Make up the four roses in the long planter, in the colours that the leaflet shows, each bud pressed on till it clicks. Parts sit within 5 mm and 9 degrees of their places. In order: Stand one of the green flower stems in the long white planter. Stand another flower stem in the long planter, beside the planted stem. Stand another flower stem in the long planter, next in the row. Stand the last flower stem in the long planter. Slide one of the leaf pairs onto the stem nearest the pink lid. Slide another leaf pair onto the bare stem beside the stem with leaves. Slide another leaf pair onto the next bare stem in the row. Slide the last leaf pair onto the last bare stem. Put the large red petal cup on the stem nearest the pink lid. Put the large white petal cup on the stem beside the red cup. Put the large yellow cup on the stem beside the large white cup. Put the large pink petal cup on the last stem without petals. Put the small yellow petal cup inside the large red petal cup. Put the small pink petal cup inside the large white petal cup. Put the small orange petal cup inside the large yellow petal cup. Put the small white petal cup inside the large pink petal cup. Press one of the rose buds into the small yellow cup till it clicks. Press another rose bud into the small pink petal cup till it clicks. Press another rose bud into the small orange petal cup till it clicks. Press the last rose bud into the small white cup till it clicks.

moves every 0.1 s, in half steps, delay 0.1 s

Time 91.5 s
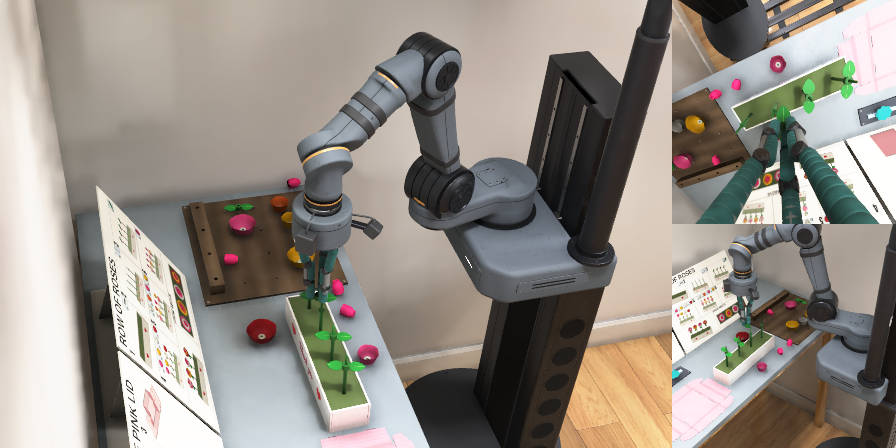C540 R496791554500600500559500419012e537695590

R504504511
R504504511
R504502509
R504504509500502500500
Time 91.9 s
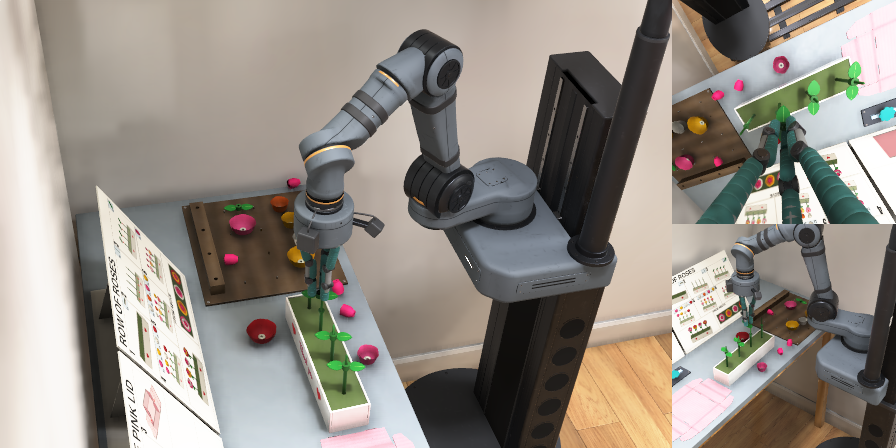C540 R497792556500600500559500419012e537695591

R502504509
R502504511
R502506509
R503508507
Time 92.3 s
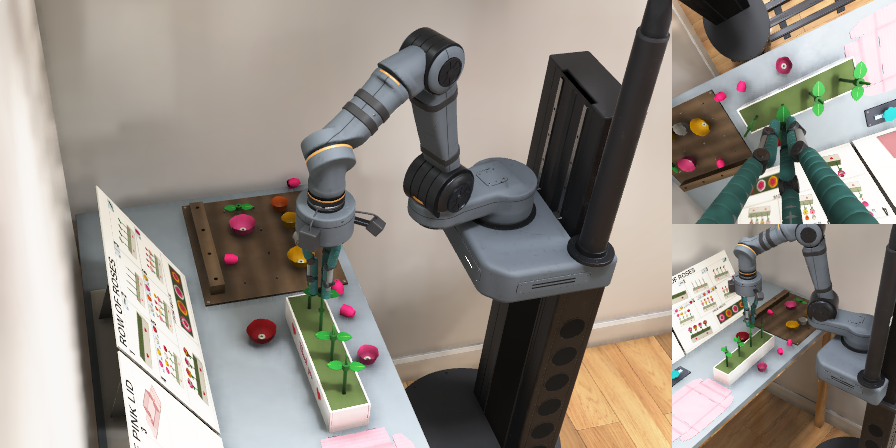C540 R497793558500600500558500419012e538694592

R503508505
R501510504
R502510502
R500510500
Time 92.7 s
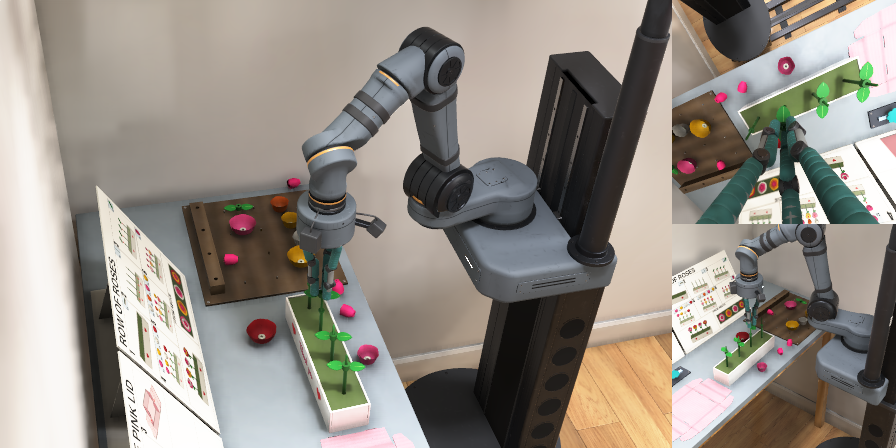C540 R498795559500600500558500419012e538694592

R500500500
hold
hold
hold
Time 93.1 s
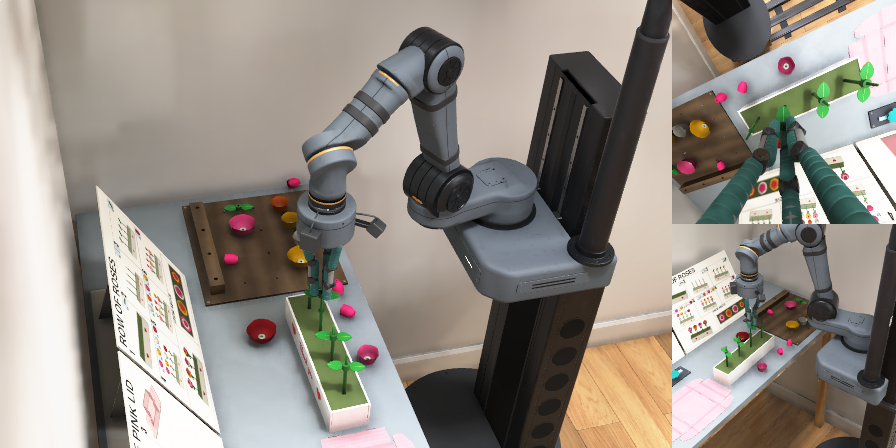C540 R498795559500600500558500419012e538694592

hold
hold
R500486500
R498474502
R492480510
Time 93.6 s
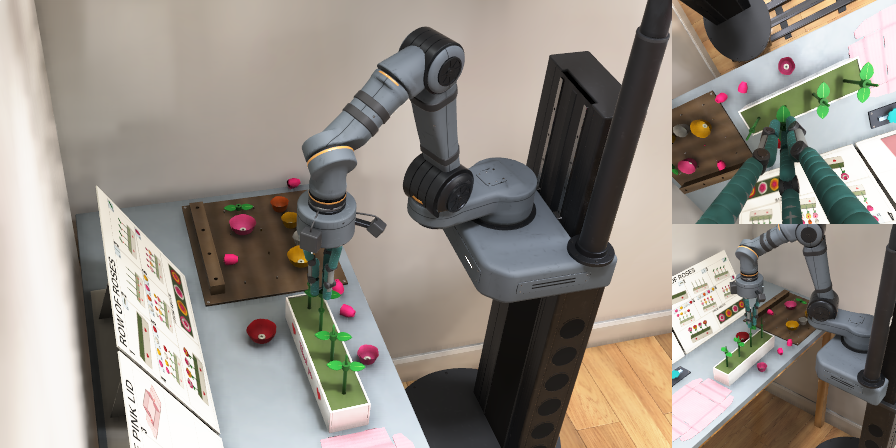C540 R498792559500600500558500419012e539694593

R484492519
R481498520
R486500515
hold
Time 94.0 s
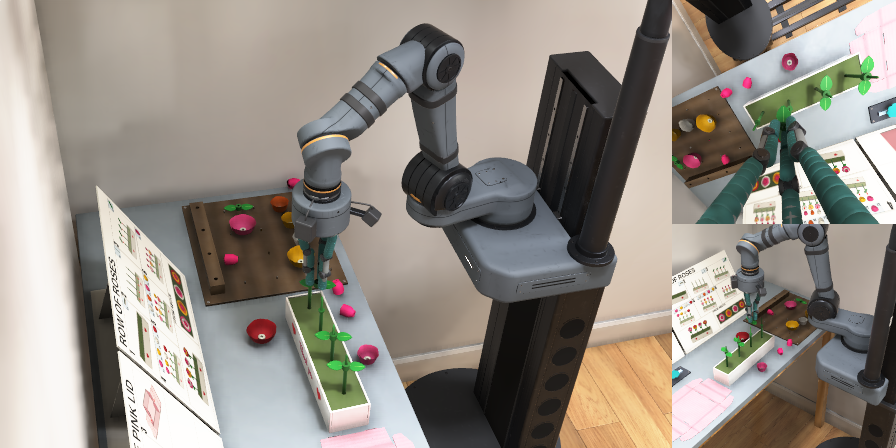C540 R495791563500600500558500419012e537694595

hold
hold
hold
hold
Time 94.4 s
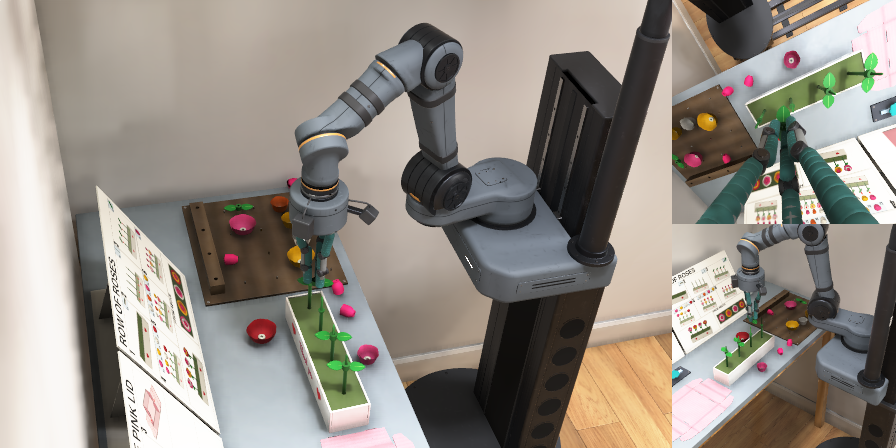C540 R494791563500600500558500419012e537694595

R502502498
R503502495
R506504491500498500500
R506504491
R508504491500498500500
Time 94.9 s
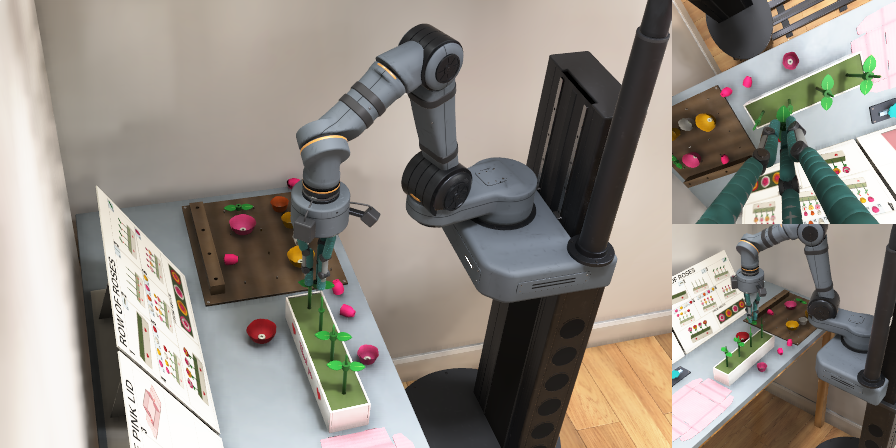C540 R495792561500600500559500419012e538694594

R508504491
R506504491
R504504493500498500500
R506506493
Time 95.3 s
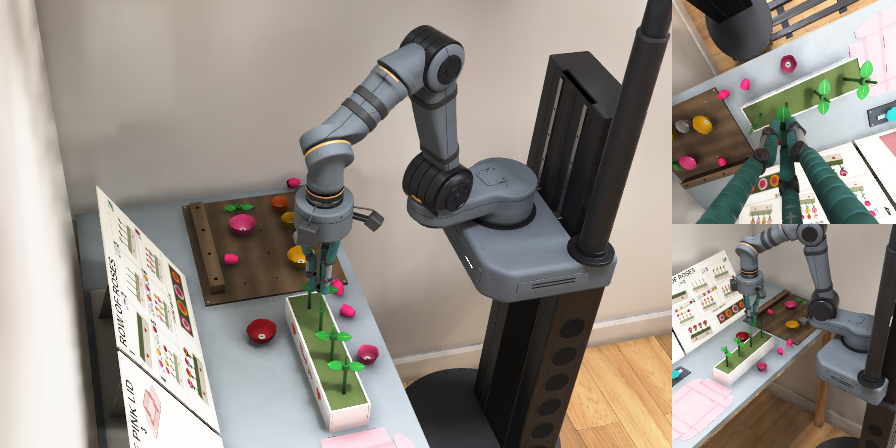C540 R497793560500600500560500420012e538694593

R506506493
R505506495
R503510497
R500512498
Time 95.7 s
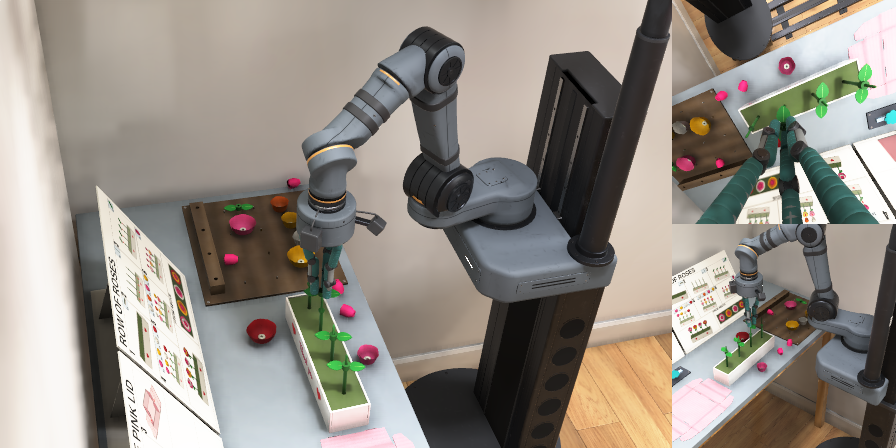C540 R498795558500600500560500420012e538694592

R500512498
R500510500
R500510500
R500510500
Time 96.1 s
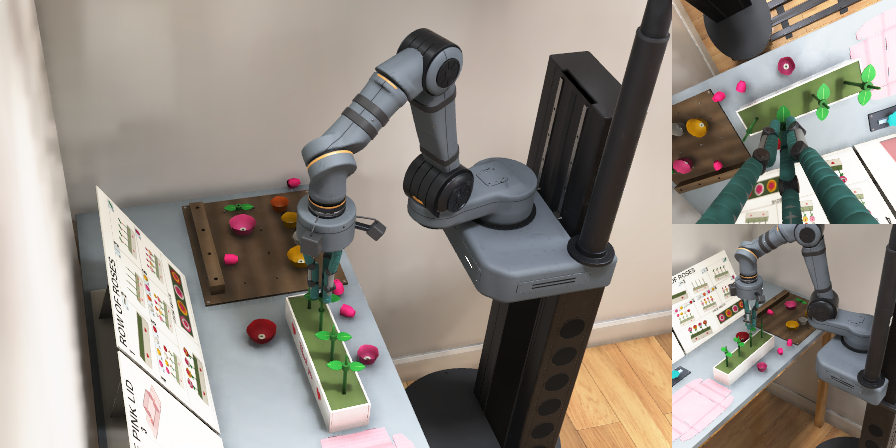C540 R498797558500600500560500420012e537695591

R500512500
R500512500
R500510500
R500510500
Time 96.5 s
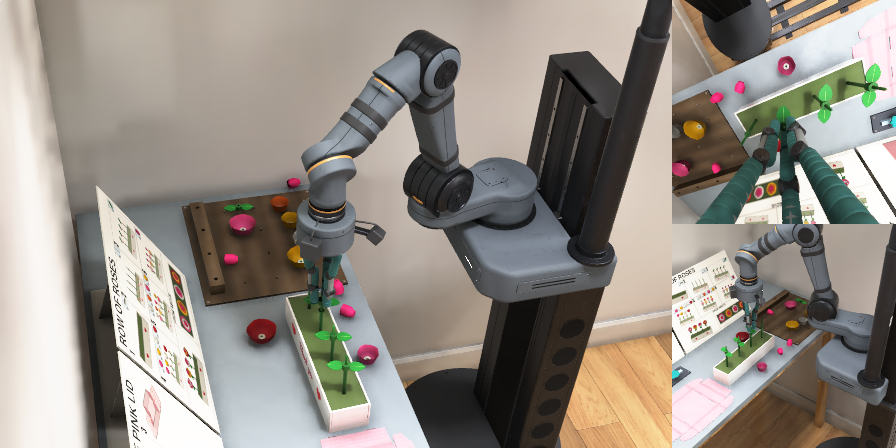C540 R498799558500600500560500420012e536695590

R500512500
R500512500
R500510500
R502510500
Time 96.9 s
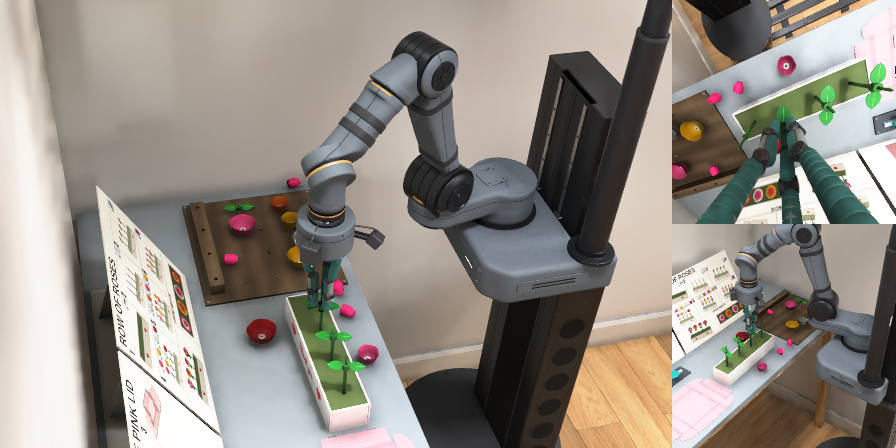C540 R498802558500600500560500420012e535695590

R500510500
R500508500
hold
R500502500
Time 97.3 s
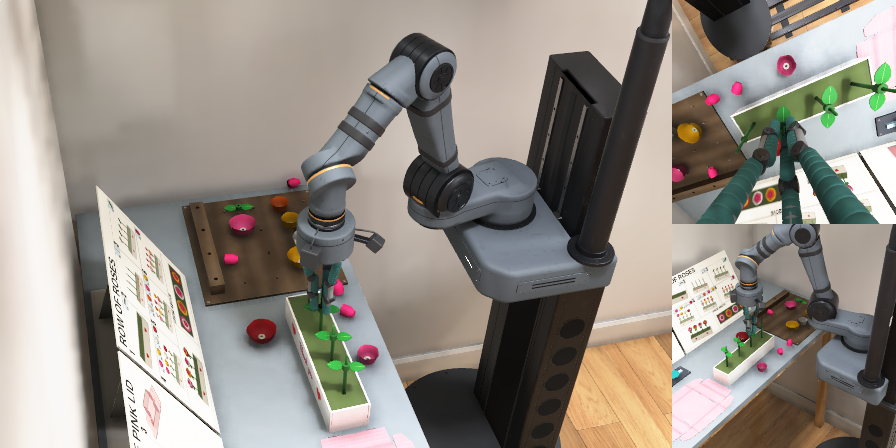C540 R498803558500600500560500420012e534695589

R500500500
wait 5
R500500500500500500510
hold
hold
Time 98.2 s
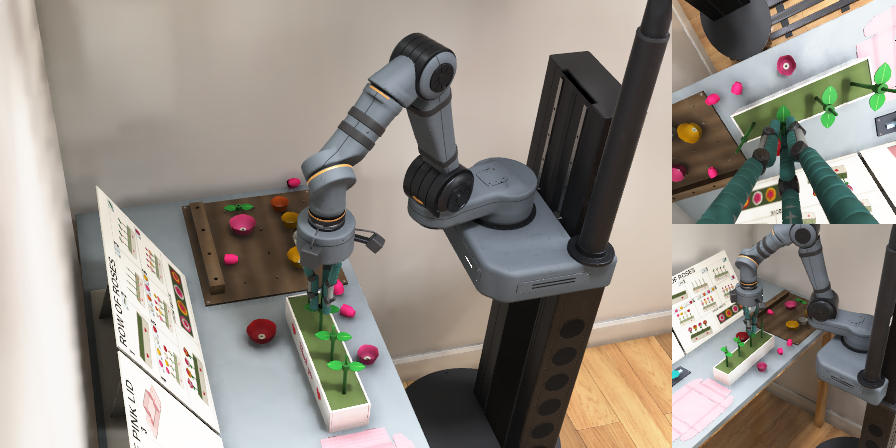C540 R498803558500600500560500420015e534695589

hold
hold
hold
R500478500
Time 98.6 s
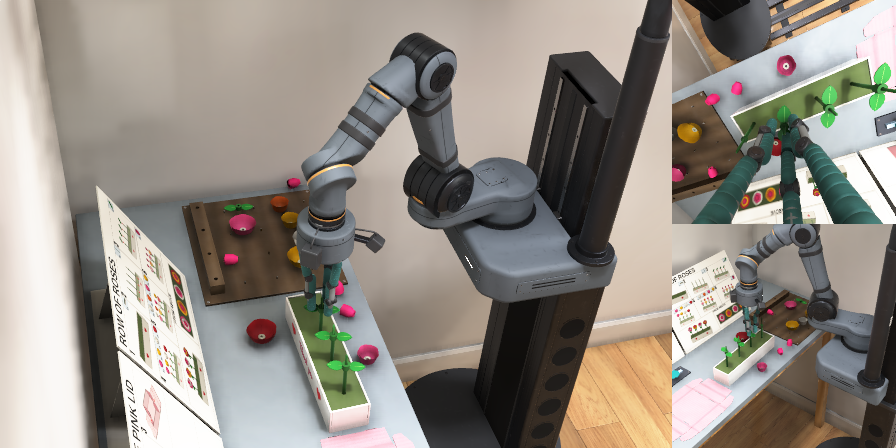C540 R498803558500600500560500420022e534695589

R500454502
R496428507500504500500
R491420521500508500516
R476446552500520500500
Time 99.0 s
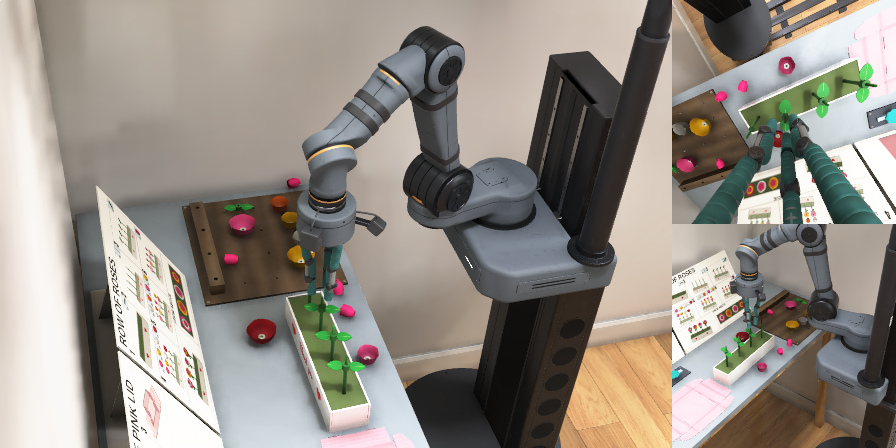C540 R497790560500600500558500418024e540694595

R461486586500534498500
R453518604500542498500
R452534610500544500500
R454540611502544500500
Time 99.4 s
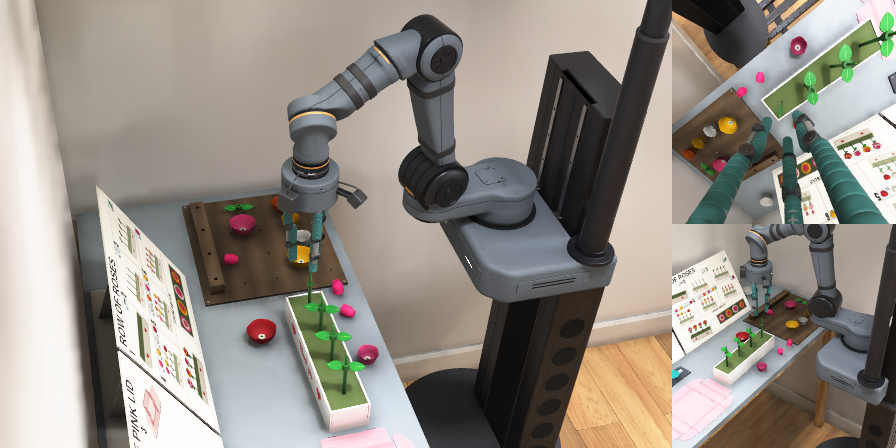C540 R486792584500600499529499404038e537694603

R454540611502542500500
R452542608500542500500
R452542610500544500500
R452540610502544502500
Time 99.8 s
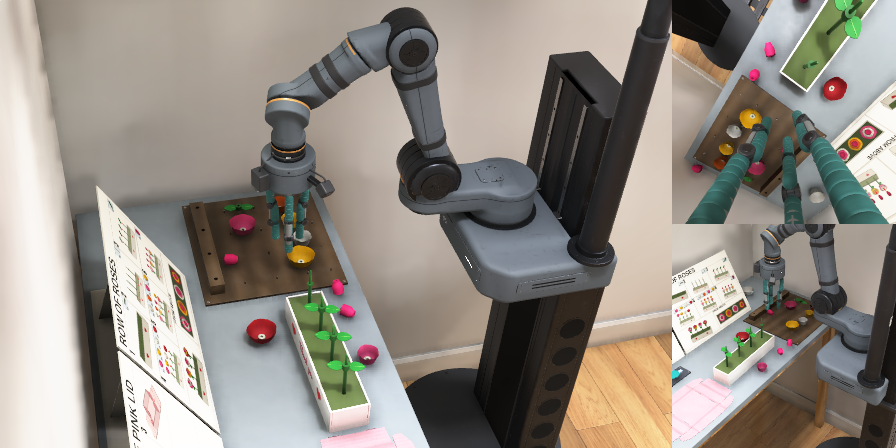C540 R477800604501600499501499400038e526695612

R452538610502544502500
R452540608502544502500
R450540610502542502500
R450540610502542502500
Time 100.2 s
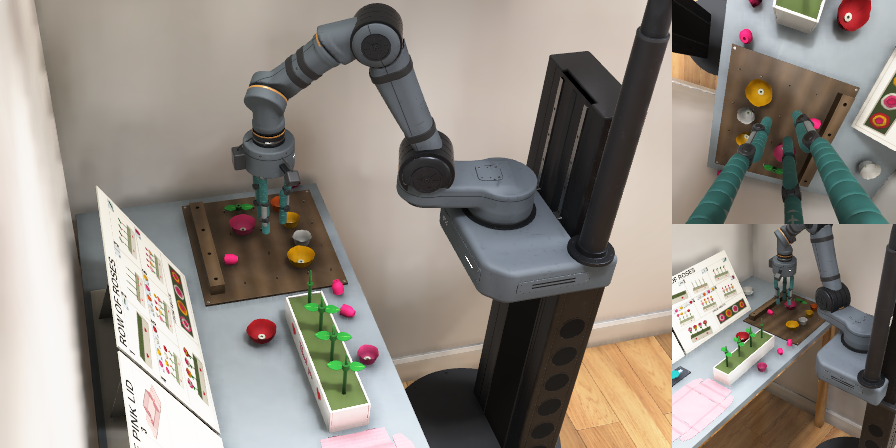C540 R467809628501600499468500405038e513700623

R452540610502544502500
R450540608502544502500
R450540606502542502500
R455536597502538502500
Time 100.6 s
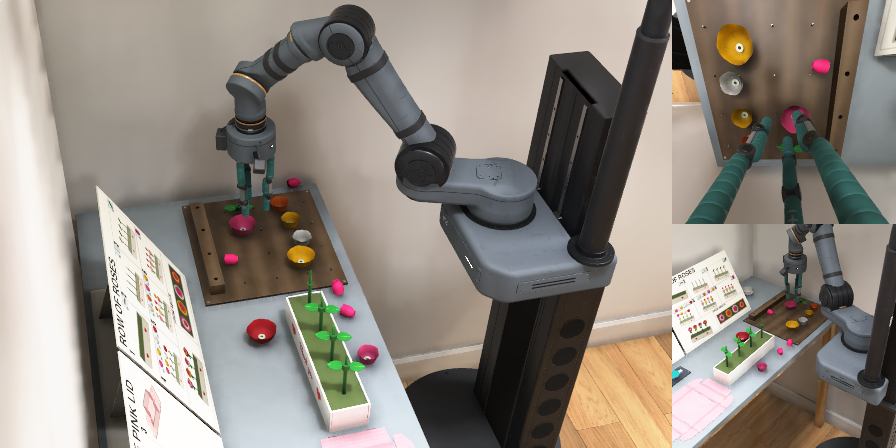C540 R456818652501600499440500420038e501709638

R461530584502532502500
R470522561503524503500
R479514542503516503500
R487508524502510502500
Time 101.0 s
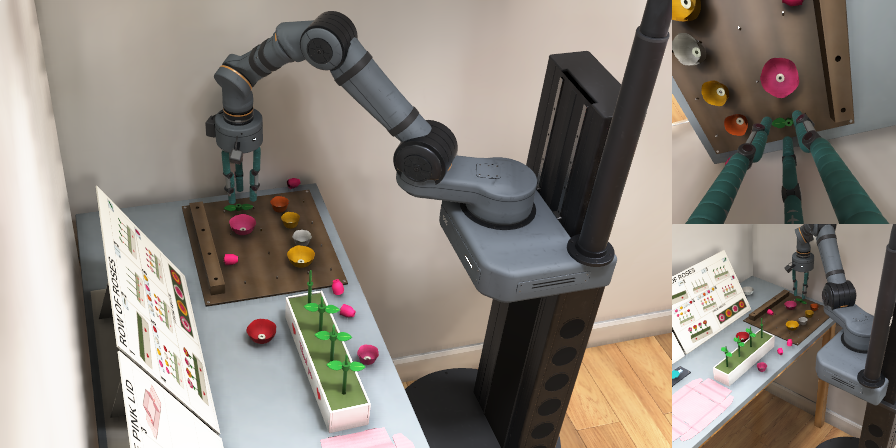C540 R450823667501600500425500434038e495717647

R491504514502508502500
R494502507
hold
hold
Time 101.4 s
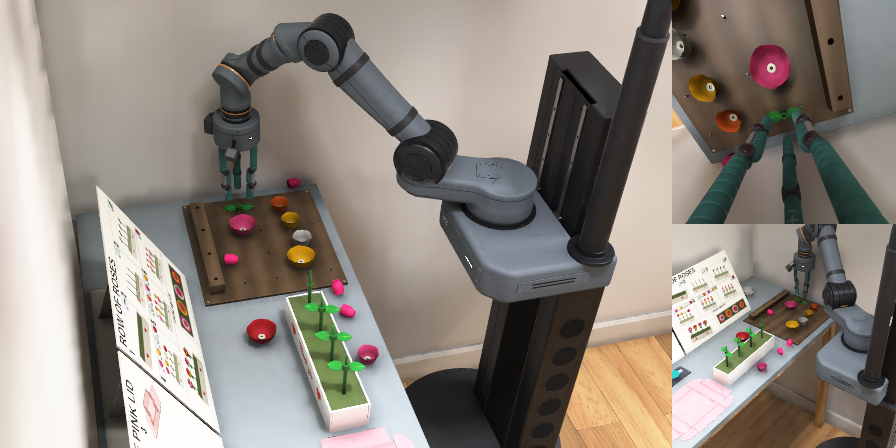C540 R449824668500600500423500436038e495718649

hold
R500500500
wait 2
R500510492
R501520484
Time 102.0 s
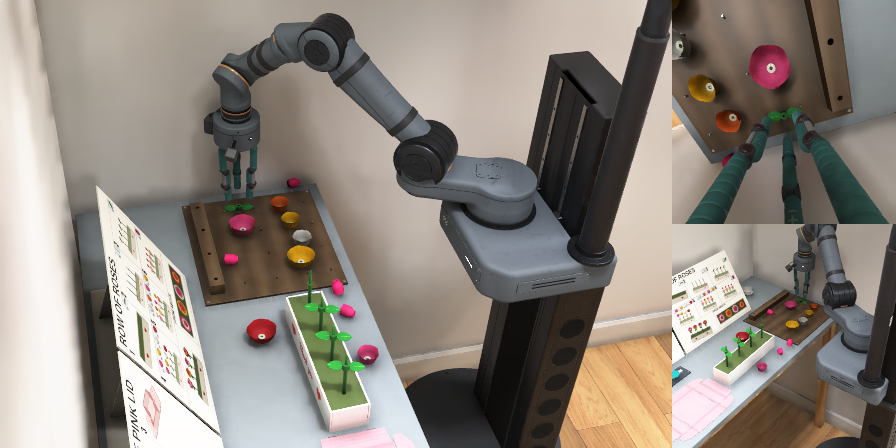C540 R449824667500600500423500436038e495719648

R502524482
R501522488
R499522494
R500522500
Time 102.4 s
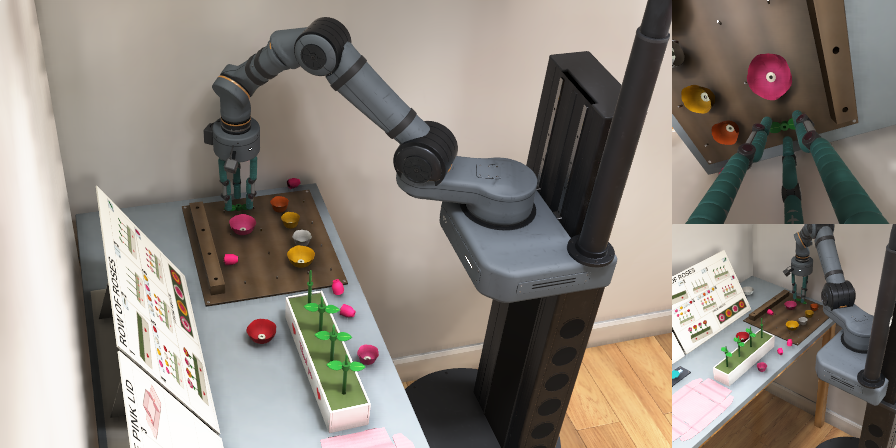C540 R449829665500600500423500436038e493720647

R500520500
R500514500
R500508500
hold
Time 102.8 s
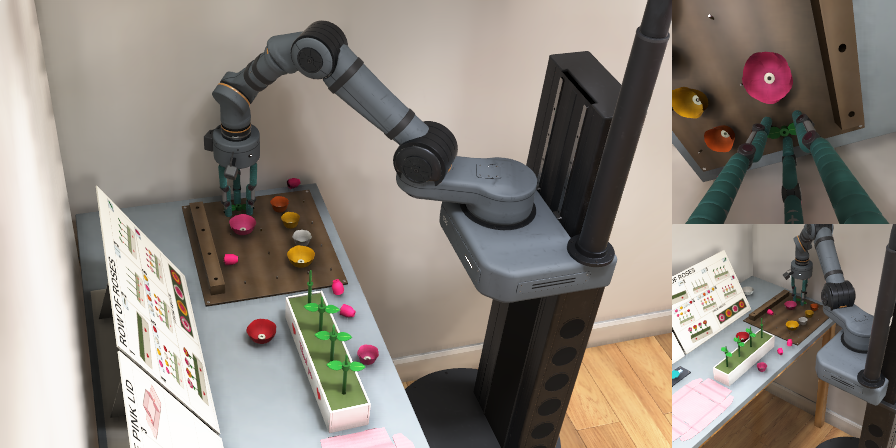C540 R449833665500600500423500436038e492722647

hold
R500500500500500498485
hold
hold
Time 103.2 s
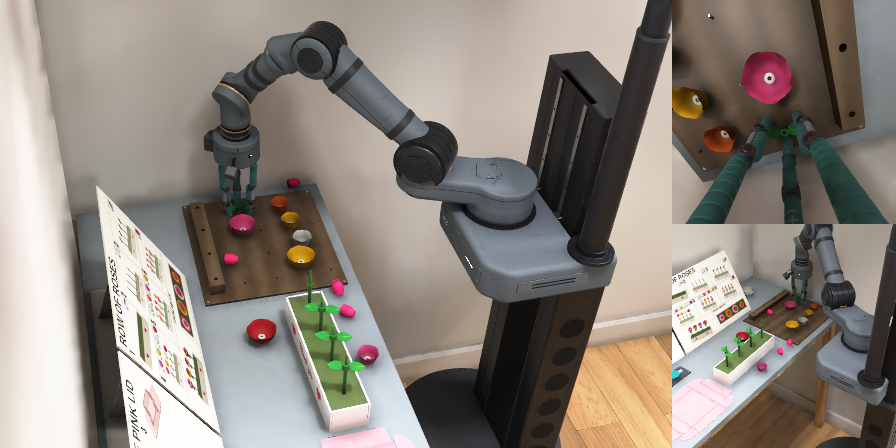C540 R449833665500600500423501436029e491722647

hold
hold
hold
R500500500500502500494
hold
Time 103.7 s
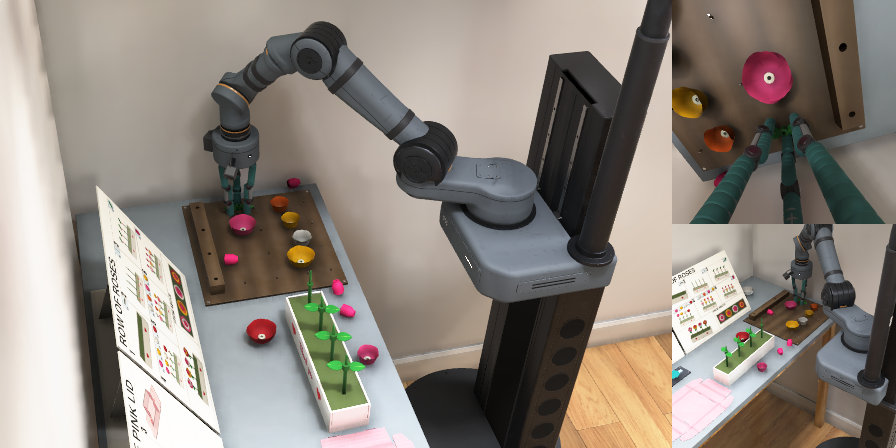C540 R449833665500600500423501436027e491722647

hold
hold
hold
R502480498
R506458491
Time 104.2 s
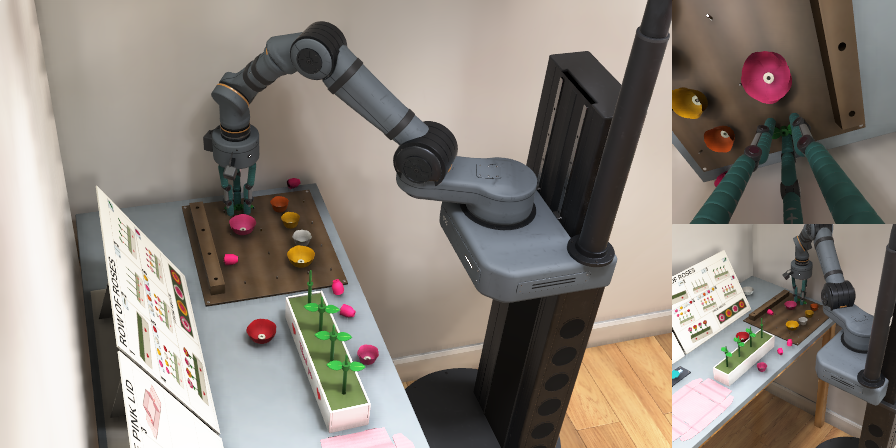C540 R449832665500600500423501436027e492721647

R518444463500502500500
R531442433500504500500
R540448408500506500500
R547454398498506498500
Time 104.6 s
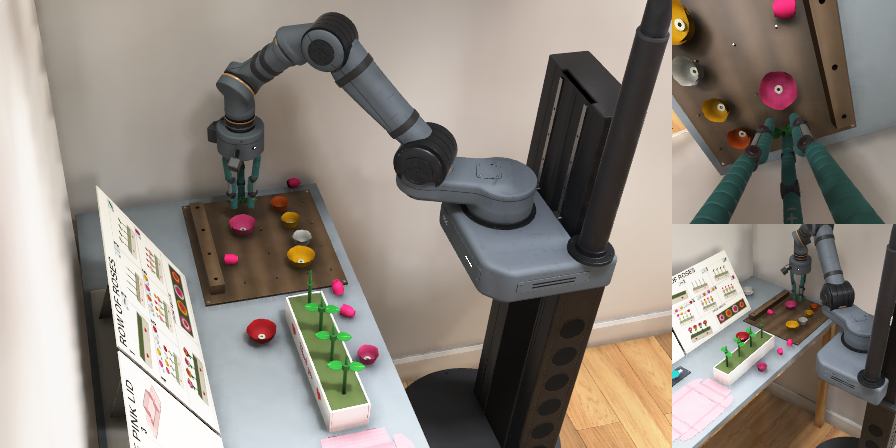C540 R455819652499600500421499439027e500710637

R550458394498506498500
R549460396498506498500
R550460394500506498500
R550458394500508498500
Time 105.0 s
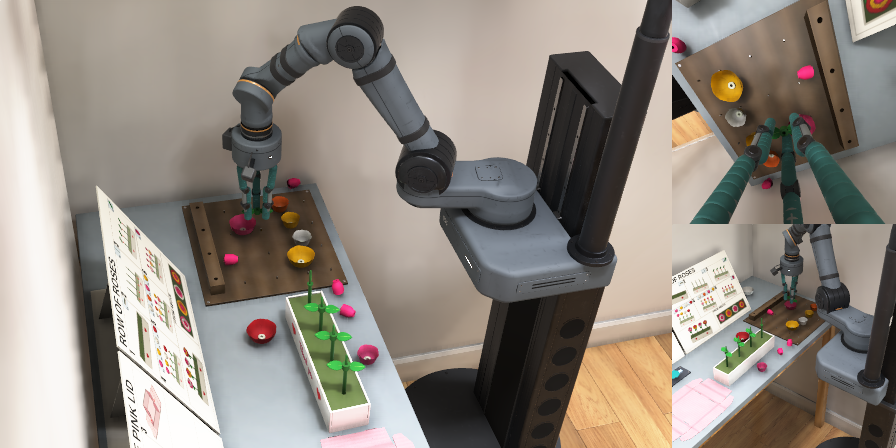C540 R464812633499600500419499442027e512701622

R550458394498508498500
R550460394498506498500
R548460394498506498500
R548460394500506498500
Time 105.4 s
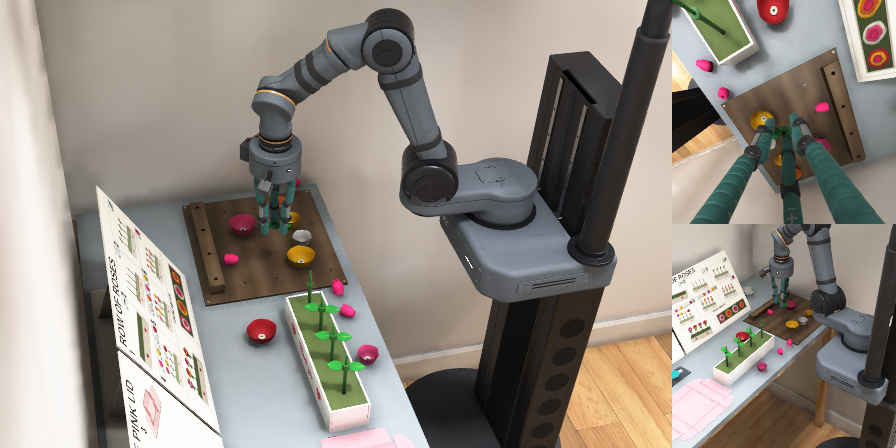C540 R475803610499600500416499446027e526696608

R550460394500506498500
R549460396500508498500
R543462405498506498500
R536468418498506500500
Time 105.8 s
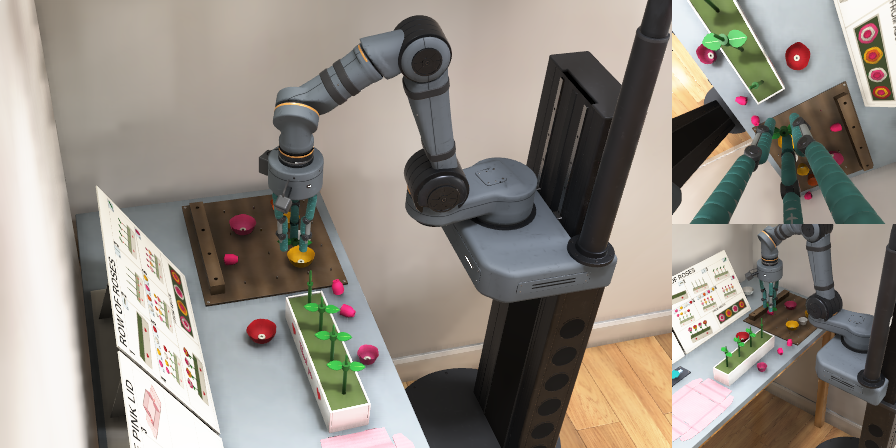C540 R486794587500600501413500451027e538694598

R528480437
R520492457
R509504477498502498500
R502512490
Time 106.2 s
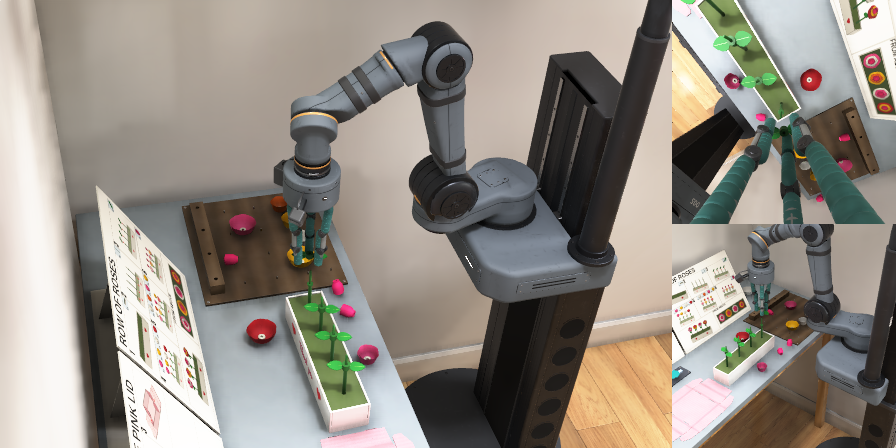C540 R491790575500600500412500453027e541693594

R500510498
hold
hold
hold
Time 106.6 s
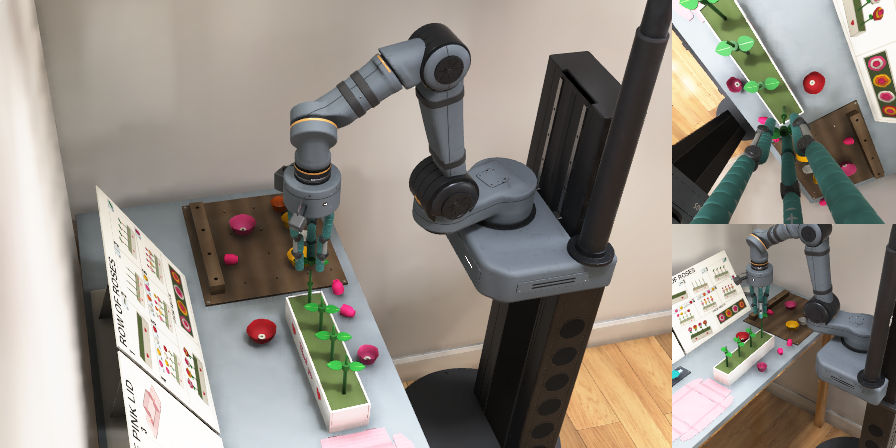C540 R492792575501600500412500453027e541694594

hold
R500504500
R500508498
R500510498
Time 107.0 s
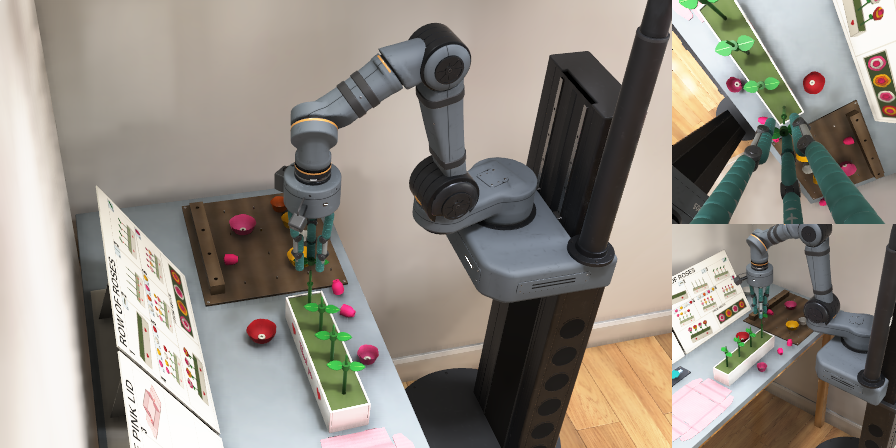C540 R491793575501600500412500453027e541694594

R500510498
R500512498
R500512498
R500512498
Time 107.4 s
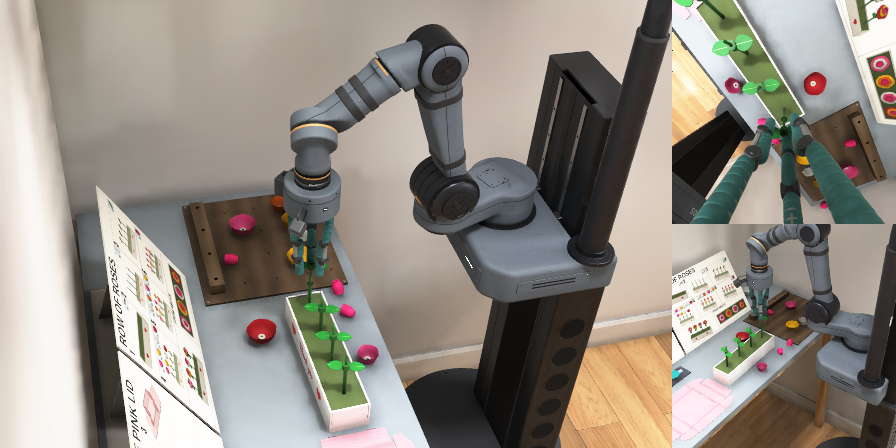C540 R491795574501600500412500453027e539694593

R500510500
R502510500
R502512500
R500512500
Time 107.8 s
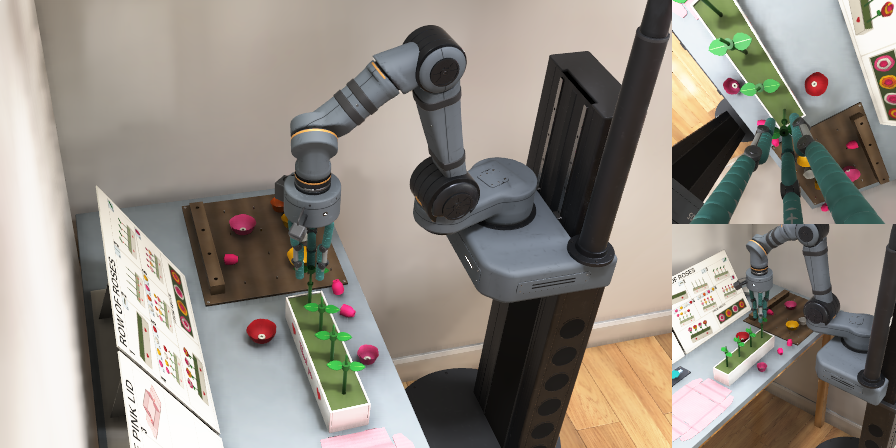C540 R492798574501600500412500453027e539694593

R498510500
R500510500
R502512500
R500512500
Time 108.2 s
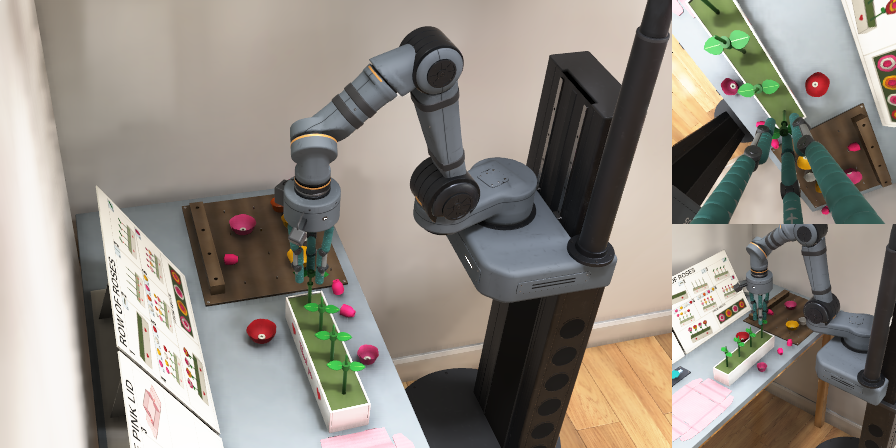C540 R492800574501600500412500453027e537694592

R500512500
R500512500
R500510500
R500510500
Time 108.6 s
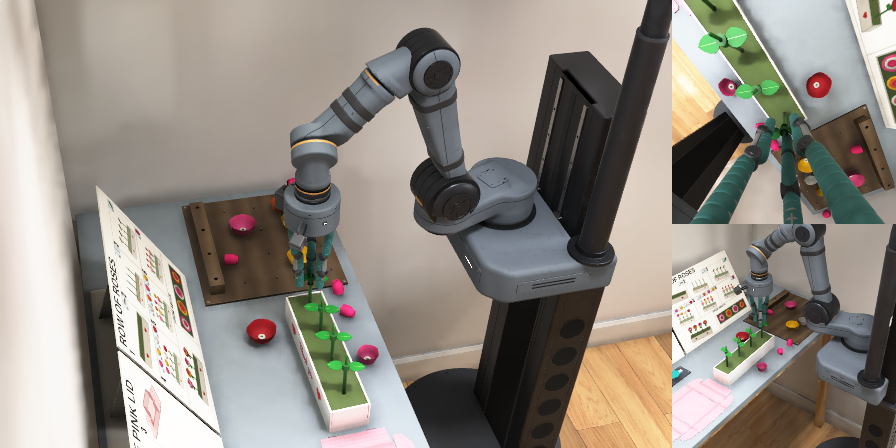C540 R492803574501600500412500453027e536695592

R500512500
R500510500
hold
hold
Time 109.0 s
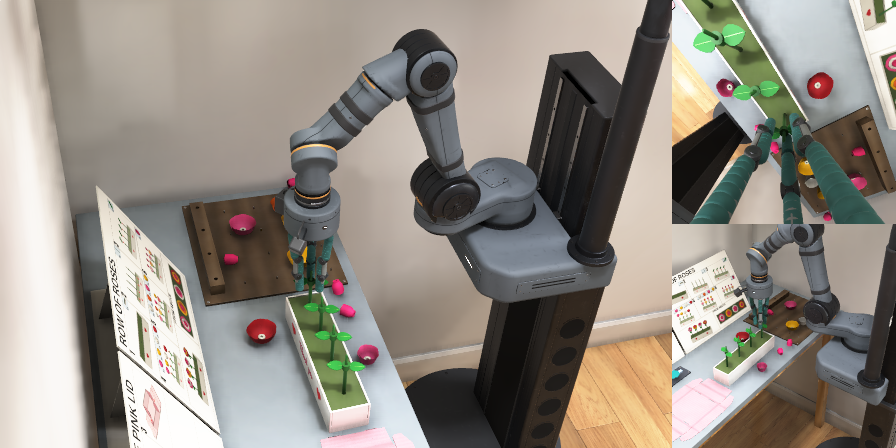C540 R492804574501600500411500453027e535695591

R500500500500500500510
R500500500500500500509
hold
hold
hold
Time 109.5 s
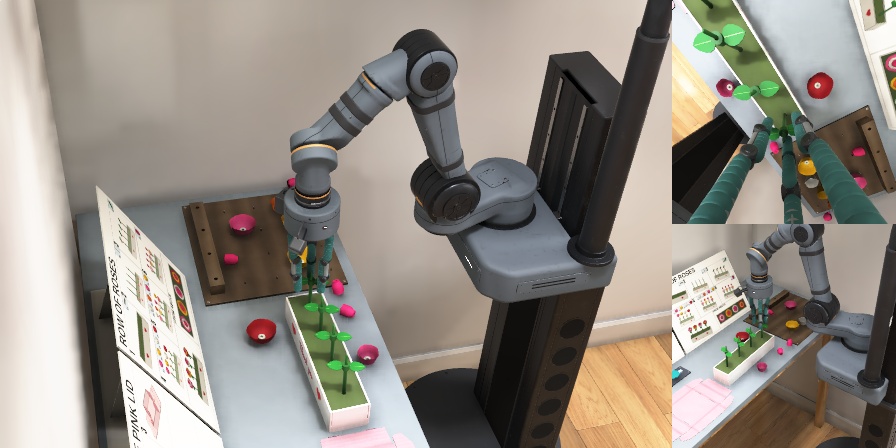C540 R492804574501600500411500453036e535695591

hold
hold
hold
hold
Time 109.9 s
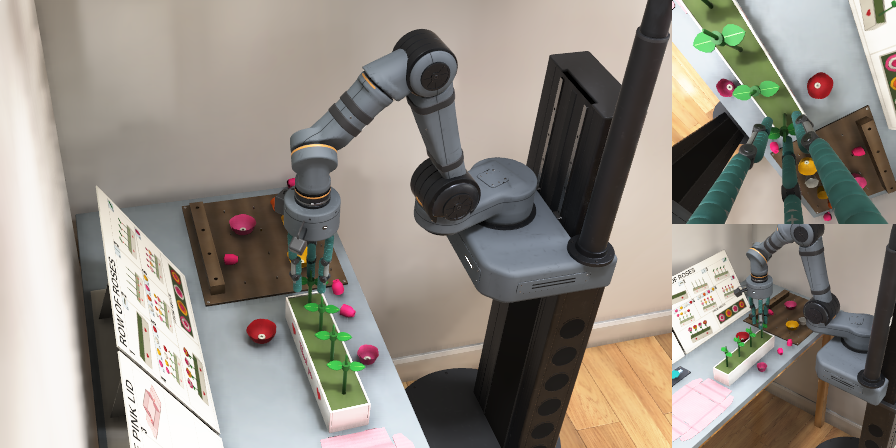C540 R492804574501600500411500453036e535695591

hold
hold
R498480500
R492462498500500500532
